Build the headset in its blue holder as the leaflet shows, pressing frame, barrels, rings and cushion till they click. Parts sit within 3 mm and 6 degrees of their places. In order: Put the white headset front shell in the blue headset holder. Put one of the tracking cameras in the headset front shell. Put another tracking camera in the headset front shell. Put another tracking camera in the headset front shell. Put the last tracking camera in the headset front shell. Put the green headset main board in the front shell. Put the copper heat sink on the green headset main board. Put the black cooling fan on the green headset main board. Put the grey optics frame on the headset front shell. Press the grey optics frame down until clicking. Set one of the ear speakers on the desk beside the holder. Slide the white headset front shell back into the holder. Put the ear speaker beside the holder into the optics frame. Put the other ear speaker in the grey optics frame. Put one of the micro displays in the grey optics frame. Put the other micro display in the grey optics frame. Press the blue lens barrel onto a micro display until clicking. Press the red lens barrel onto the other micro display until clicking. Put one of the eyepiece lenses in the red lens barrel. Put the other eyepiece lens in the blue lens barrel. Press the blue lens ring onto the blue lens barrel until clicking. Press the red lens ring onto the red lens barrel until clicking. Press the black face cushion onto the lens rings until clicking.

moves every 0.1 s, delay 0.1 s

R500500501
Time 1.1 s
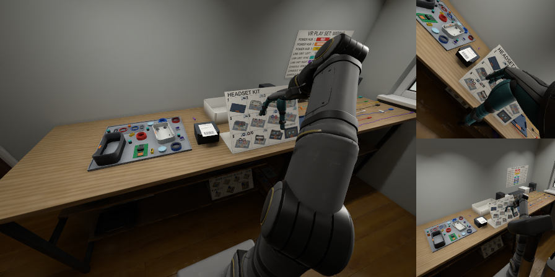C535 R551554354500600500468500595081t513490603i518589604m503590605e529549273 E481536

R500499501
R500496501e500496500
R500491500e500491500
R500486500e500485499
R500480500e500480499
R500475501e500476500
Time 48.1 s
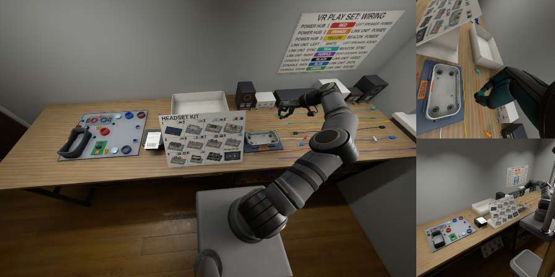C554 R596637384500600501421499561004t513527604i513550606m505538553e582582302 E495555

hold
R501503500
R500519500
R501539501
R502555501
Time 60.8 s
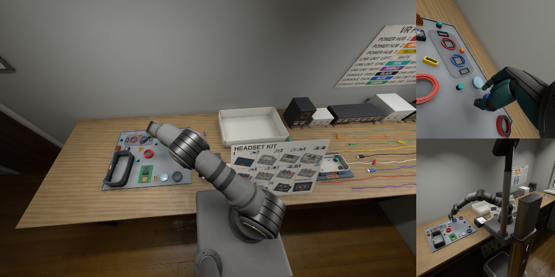C554 R427670372501600500463500593015t512520605i512558606m505537562e485582300 E495555

R484517497500501501500
R492509499
hold
hold
hold
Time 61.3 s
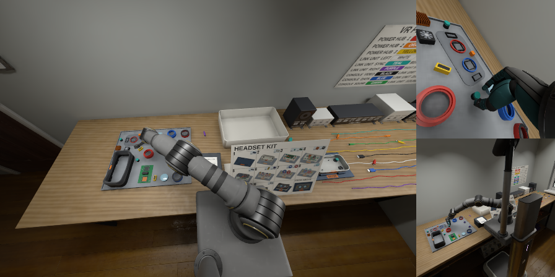C554 R419677371500600500465500594015t512520605i512558606m505537562e481593300 E495555

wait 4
R502499500
hold
hold
hold
R501507501500501500500
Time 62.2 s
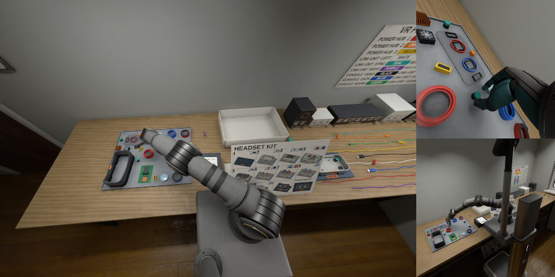C554 R419677371500600500465500594015t512520605i512558606m505537562e481593300 E495555

R501513502
R501513502
hold
hold
hold
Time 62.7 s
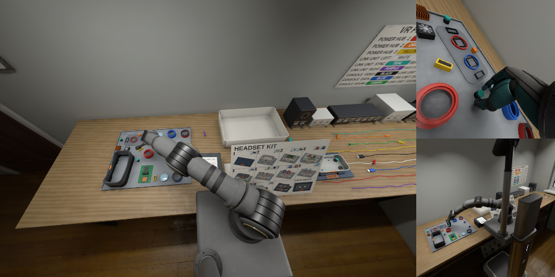C554 R419681372500600500465500594015t512520605i512558606m505537562e481596301 E495555

hold
Rt500507500i500493500
hold
Rt500506500i501492500
Rt500506499i501492499
Rt501503499i501496499
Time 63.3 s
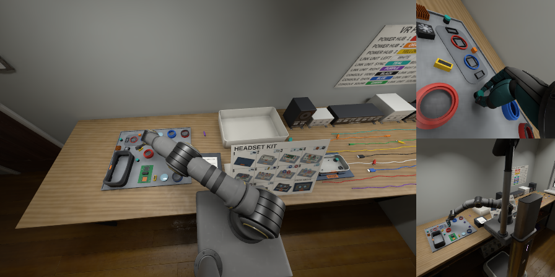C554 R419681372500600500465500594006t512526605i513552606m505537562e481596301 E495555

Rt501507498i501493498m500500499
R501500500t501511496i502489496m500500497
hold
Rt501512497i502488496m500500497
Rt501512497m500500497
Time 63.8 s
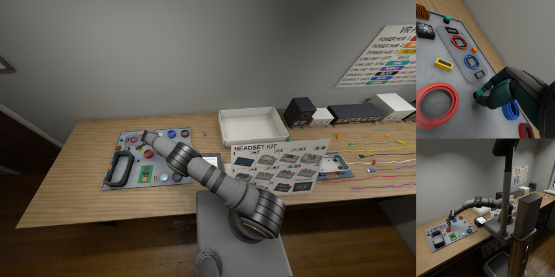C554 R419681372500600500465500594004t513527604i513550606m505537559e481596301 E495555

hold
Ri502488496m500500497
Rt501512496
Ri502487495m500500498
Rt502513496m500500498
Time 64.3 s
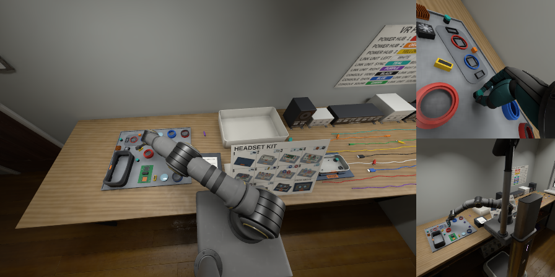C554 R419681372500600500465500594004t512527604i514550606m505537555e481596301 E495555

R500496500m500500498
R500489500t502514496i502487495
R500472500
R501450500t502514495i502486495
R501431500
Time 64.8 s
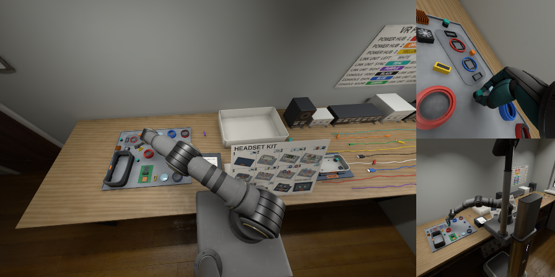C554 R419676372500600500465500594004t513527605i514549606m505537553e481594300 E495555

R501419500t502515495
R502414500t502514495
R503413500
R512418503500501500500
R529427507500503500500
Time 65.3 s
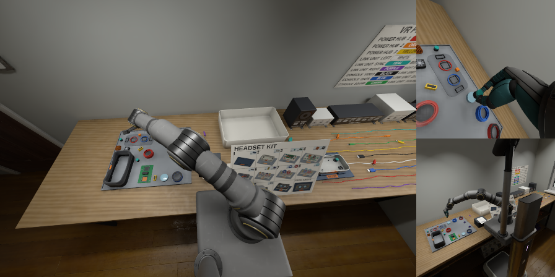C554 R419646372500600500465500594003t513528604i514550606m505537553e486578298 E495555

R549445512500505499500
R566465517500507499500
R577483520499509499500
R582493521499510500500
R584497521499510500500
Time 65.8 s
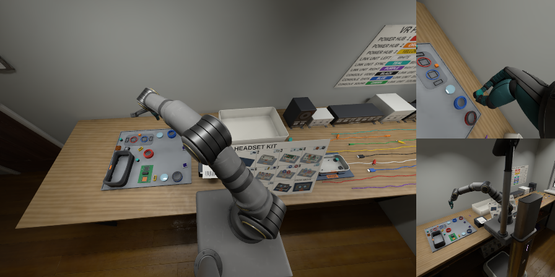C554 R440628377500600500473500596003t513528604i514550606m505537553e498562295 E495555

R585499521500510500500
R586499521500511500500
R586500521500511500500
R586500518499511500500
R587500514499510499500
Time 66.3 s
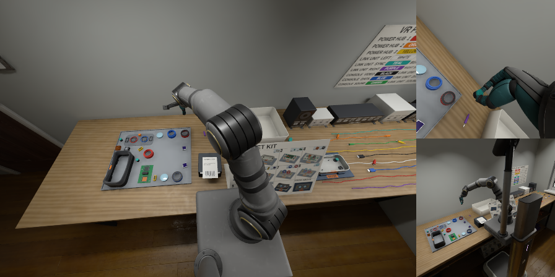C554 R472628385499600500487500599003t513528604i514550606m505537553e511554294 E495555

R587500509500510499500
R588500504500510499500
R588500501500510500500
R588499499500509500500
R587499499500509500500
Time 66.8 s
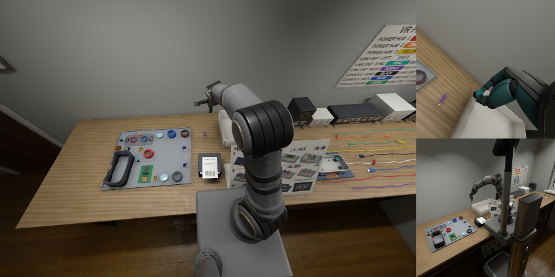C554 R506628388500600500500500600003t513528604i514550606m505537553e522549292 E495555

R587499498500509500500
R588500498500510500500
R588500498499510499500
R588500496499510499500
R587500493500510499500
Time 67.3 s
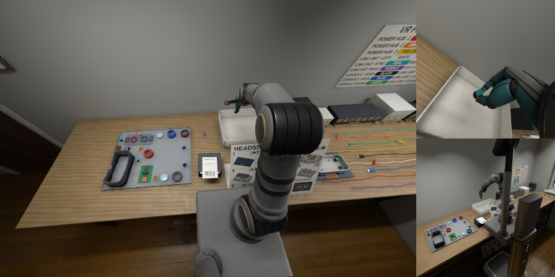C554 R540628387500600500513500599003t513528604i514550606m505537553e532547290 E495555

R587500488500510500500
R586500483500510500500
R585499479500509500500
R584499477500509499500
R584499476500509499500
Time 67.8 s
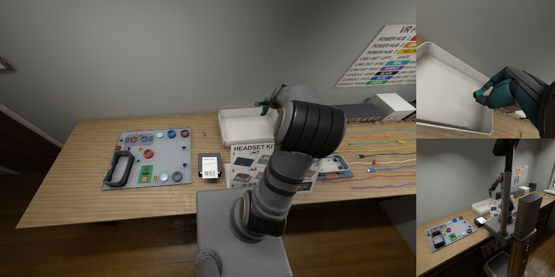C554 R573628381500600500525500597003t513528604i514550606m505537553e541547290 E495555

R584500476500510499500
R584501475500510500500
R584500475500510500500
R583500474500510500500
R582500472500510500500
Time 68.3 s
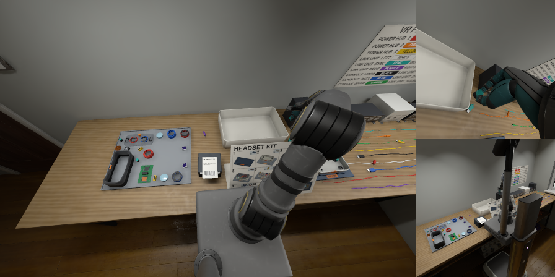C554 R605628371500600500538500593003t513528604i514550606m505537553e550549291 E495555

R581501468500510499500
R579502463500510499500
R577503459500510499500
R575504456500510500500
R574504455501510500500
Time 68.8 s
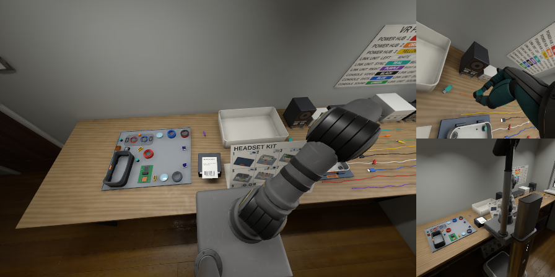C554 R636629358500600500550500587003t513528604i514550606m505537553e563555293 E495555

R573504454501510500500
R573504454500510499500
R573504454500511499500
R570512456500510499500
R564525459500509499500
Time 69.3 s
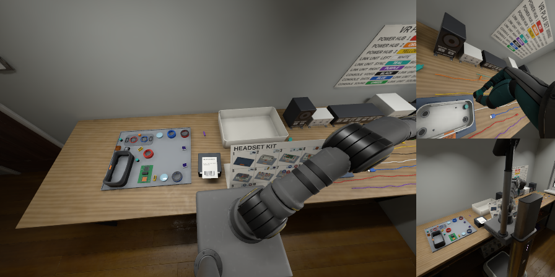C554 R665630340500600500561500579003t513528604i514550606m505537553e578565291 E495555

R550530468500507499500
R531523480
Rt502513496i502484494
hold
R501501500
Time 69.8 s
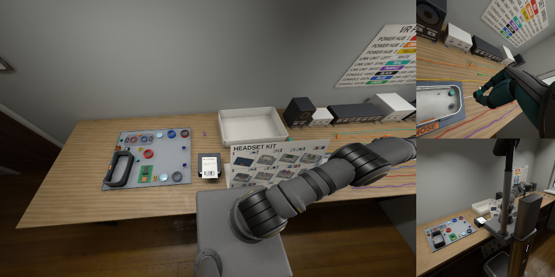C554 R680639330500600500567500575003t513528604i513550606m505537553e590580288 E495555

hold
hold
R500526500
R500552499
R500575499
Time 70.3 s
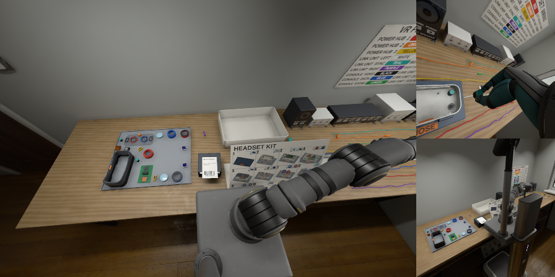C554 R680642330500600500567500575003t514527604i513549606m505537553e590581288 E495555

R500580500
R499571500500500500500
R499556500
R499537500
R499523501
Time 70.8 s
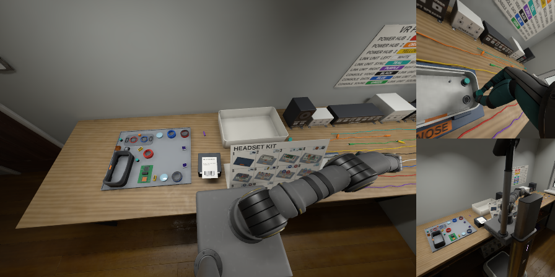C554 R680669329500600500567500575003t514527604i513549606m505537553e594593288 E495555

R499512501
hold
hold
hold
hold
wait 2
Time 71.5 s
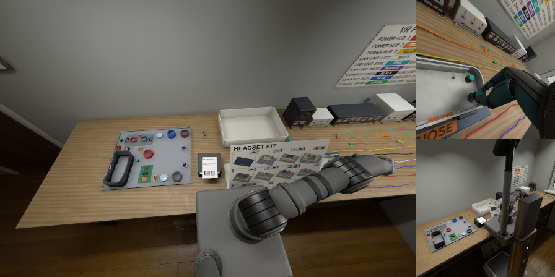C554 R680673330500600500567500575003t514527604i513549606m505537553e595597288 E495555

hold
hold
hold
hold
R498499501t500514495
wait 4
R499501500
R499502498
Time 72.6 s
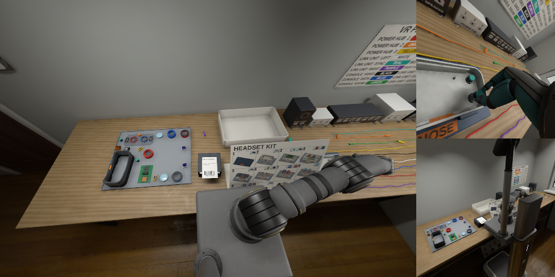C554 R680673330500600500567500575003t513527604i513549606m505537553e595596288 E495555

R499504498
R499505498
R500506500
R500506500
R500505500
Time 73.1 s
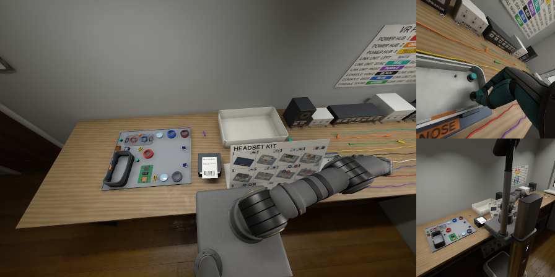C554 R680675329500600500567500575003t513527604i513549606m505537553e595597288 E495555

R500504500
R501503501
hold
R501501501
R501501501
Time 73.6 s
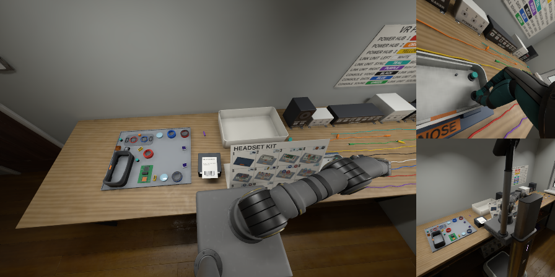C554 R680677329500600500567500575003t513527604i513549606m505537553e596599288 E495555

R500502501
R500502501
R499502500
R499502500
R499502500
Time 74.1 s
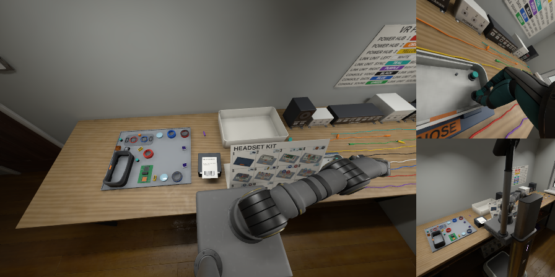C554 R680678329500600500567500575003t513527604i513549606m505537553e596600288 E495555

R499502500
R499502500
hold
hold
hold
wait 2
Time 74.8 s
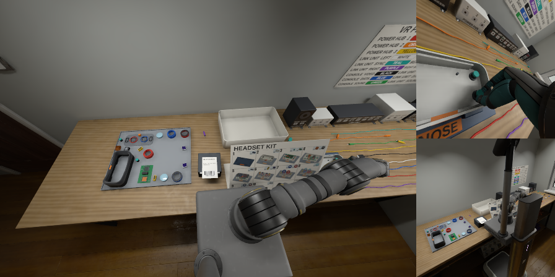C554 R680678329500600500567500574003t513528604i513549606m505537553e596600288 E495555

Rt500507498i501492497
R500500500t500499500i500499500
R500499500i500501500
Rt500498500i500501500
R500498500t500497500i500501499
R500496500t500496500i500502499
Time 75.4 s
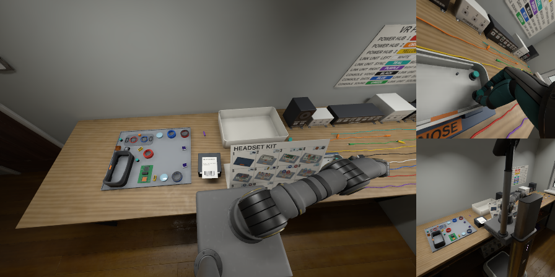C554 R680678329500600500567500575005t513527604i513552606m505537553e596600288 E495555

R500492500t499493500i500505499m500500502
R500487500t498493501i499506500m500499506
R499480500t498493501i499506500
R499475500t498493501i500503500m500500503
R499478501t498495500i500501500m500500502
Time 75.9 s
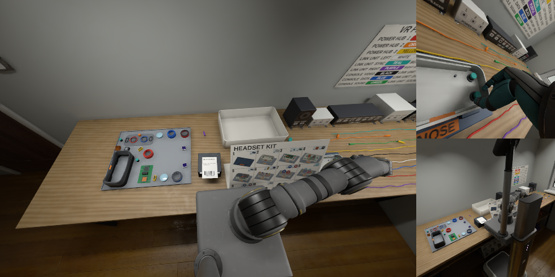C554 R680675329500600500567500574012t514522604i513557605m505536558e596598288 E495555

Rt500502500i500498500m500500502
R499494501t500504500
Rm500500502
Rm500500502
Rt500501500
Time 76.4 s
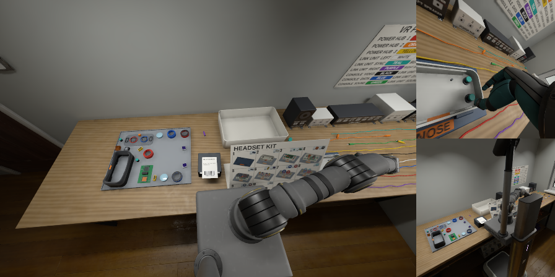C554 R680670329500600500567500574013t512521605i513557605m506536561e595594288 E495555

Rt500501500 B500501500
B496509499
B489520498
B485528497
B486527497
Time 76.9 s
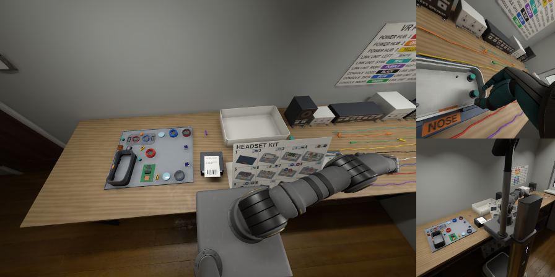C554 R680670329500600500567500575012t513522605i513557605m506536562e596594288 E495555

B492516498
hold
hold
hold
hold
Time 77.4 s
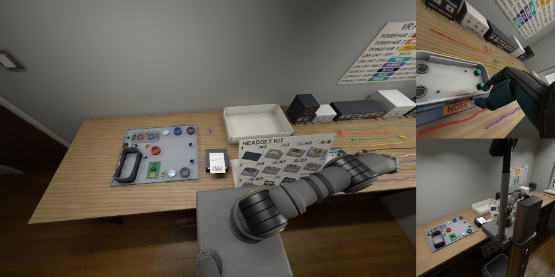C554 R680670329500600500567500575012t513522605i513557605m506536562e594594288 E495555

hold
hold
R500473501t500498499i500501500
R499447501i500502500
R499425501t500498500
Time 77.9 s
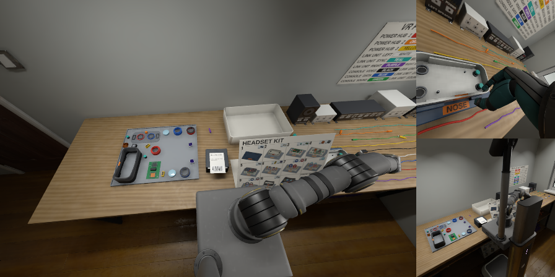C554 R680666329500600500567500575013t513522604i513557605m506536562e594593288 E495555

R497418502
R491418509
R482425520500499500500
R468445536500497500500
R457466550500495500500
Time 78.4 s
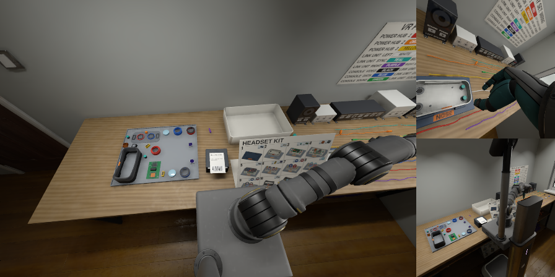C554 R677636333501600500566499575015t512520605i513559605m506536562e589579289 E495555

R449483560500494501500
R445493565500494501500
R443497566500494501500
R442499566500494500500
R442500566500493500500
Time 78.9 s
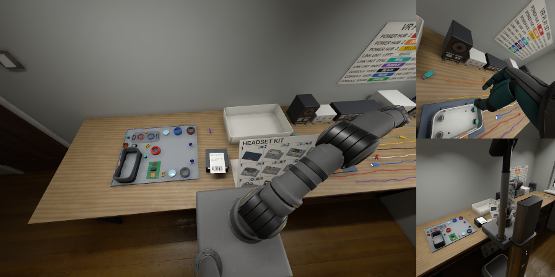C554 R658630356500600500561500580015t512520605i513559605m506536562e578569296 E495555

R443500567500493500500
R443500567500493500500
R442500566500494500500
R439500563500494500500
R435500558500494500500
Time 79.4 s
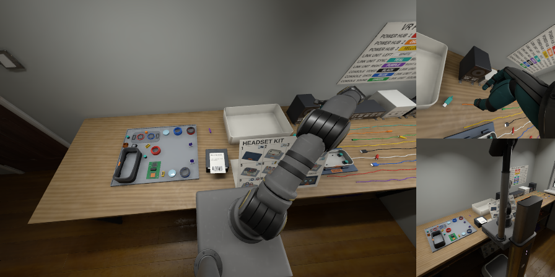C554 R636630382500600500553500585015t512520605i513559605m506536562e568568306 E495555

R429500550500493500500
R425500542500493500500
R421499535500493500500
R419499531500494500500
R418499529500494500500
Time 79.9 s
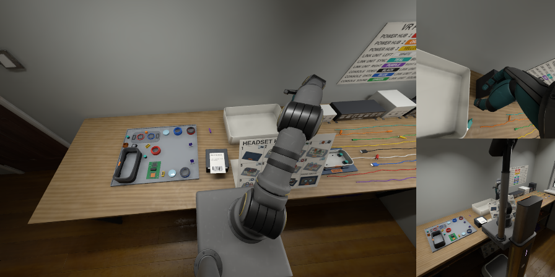C554 R609630400500600500546500589015t512520605i513559605m506536562e556567313 E495555

R417500528500494500500
R417500528500494501500
R417500527500494501500
R417500527500493501500
R417500527500493500500e463509509
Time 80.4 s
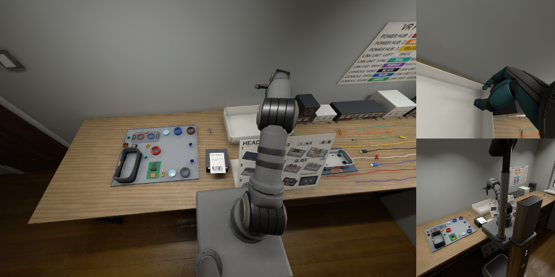C554 R577630411500600500538500592015t512520605i513559605m506536562e542565315 E495555

R416500523500493500500
R415500518500494500500
R414500508500494500500
R414499499500494500500
R415499490500493500500
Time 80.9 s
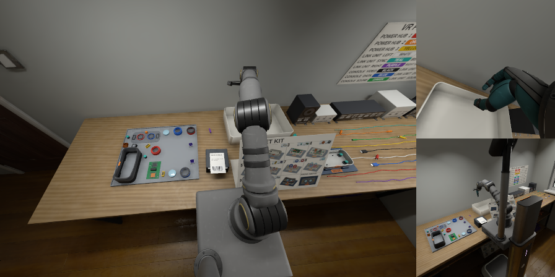C554 R544631419500600500530500595015t512520605i513559605m506536562e528568317 E495555

R415499485500493500500
R416499483500493501500
R416500482500494501500
R415500482500494501500
R415500481500494500500
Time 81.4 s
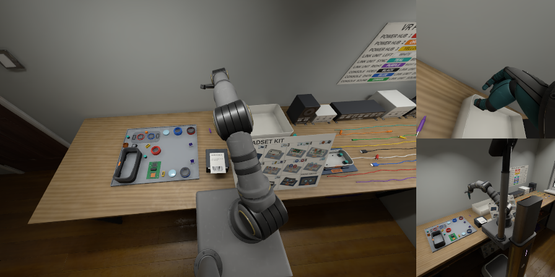C554 R511630414500600500522500598015t512520605i513559605m506536562e514566312 E495555

R415500481500493500500
R416500480500493500500
R417500477500493500500
R419500472500494500500
R423501463500494500500
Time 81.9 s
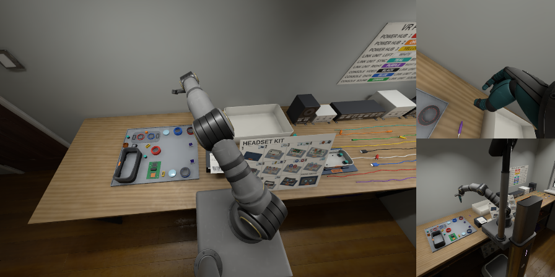C554 R478631406500600500513500599015t512520605i513559605m506536562e502569307 E495555

R428502455500494500500
R432502448500493501500
R435502444500493501500
R437502442499493501500e478499466
R437502441499493500500e479503467
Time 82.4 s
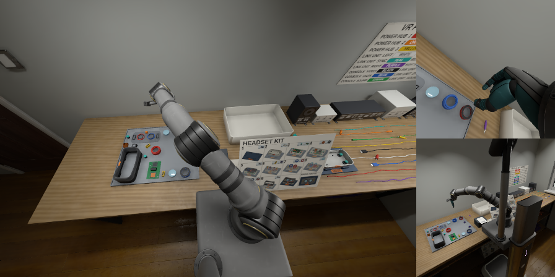C554 R450632388500600500505499600015t512520605i513559605m506536562e492569297 E495555

R438503440499493500500
R441502443500494500500
R457501458500496500500
hold
hold
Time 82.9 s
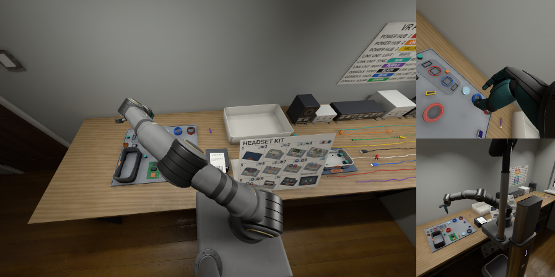C554 R428632368500600500497500600015t512520605i513559605m506536562e485571286 E495555

R497500497
hold
hold
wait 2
R502499501
R503499501
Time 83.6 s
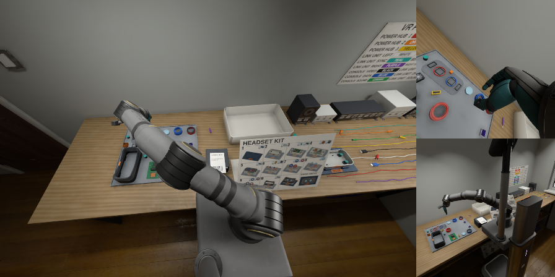C554 R426633366500600500496500600015t512520605i513559605m506536562e484572285 E495555

hold
hold
hold
hold
R483500480500497500500
R465503462500495500500
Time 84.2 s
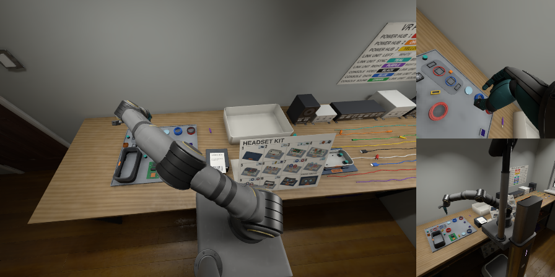C554 R426632367500600500496500600015t512520605i513559605m506536562e484571285 E495555

R453515450500494500500
R453531452500495500500
R466552465
R480569479
R491580491
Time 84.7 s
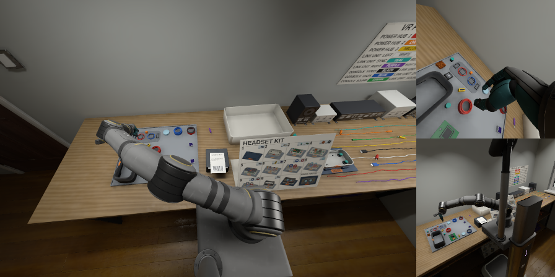C554 R411643351501600500490500600015t512520605i513559605m506536562e479578280 E495555

R497582496
R500572499
R502556500
R502537500
R501523500
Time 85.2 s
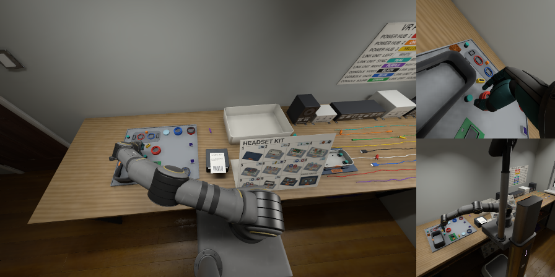C554 R409671349501600500490500599015t512520605i513559605m506536562e473592280 E495555

hold
hold
R501501501
hold
hold
R500505501
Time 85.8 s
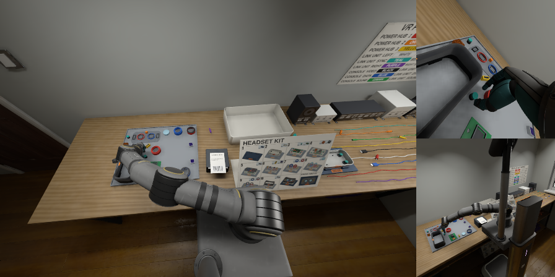C554 R409675349500600500490500599015t512520605i513559605m506536562e472596281 E495555

R499511501500500501500
R499516501
R500516501
R501512500
hold
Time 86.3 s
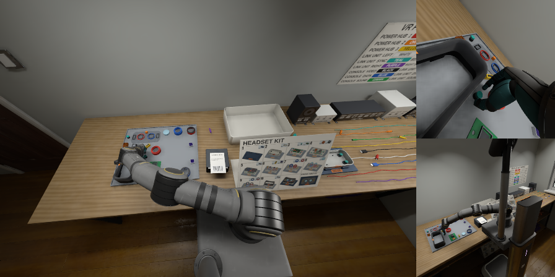C554 R408680349500600500490500599015t512520605i513559605m506536562e472599282 E495555

R501503500
hold
hold
hold
Rt500504500i500498500
Rt500506500i500496500
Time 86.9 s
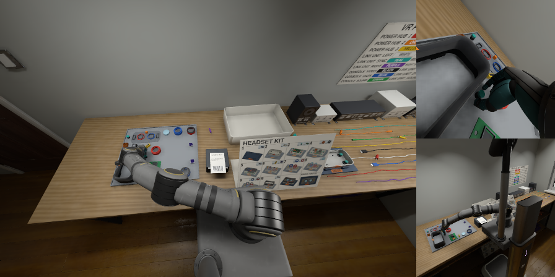C554 R408681349500600500490500599015t512520605i513559605m506536562e472600282 E495555

hold
Rt500505500i500496500
Rt500504500i500496500
Rt500504500i500496500
hold
